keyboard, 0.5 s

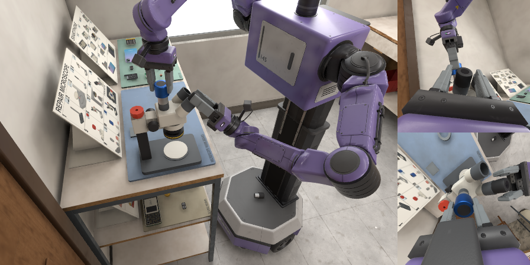R -112 450 659, 0 100 1, 98 0 -20, 42. L -7 489 658, -78 -55 30, 11 35 93, 52. Base. Camera 1607, 0 70 72, 100 0 0

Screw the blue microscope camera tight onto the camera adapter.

R> r1 k1 q53 z13
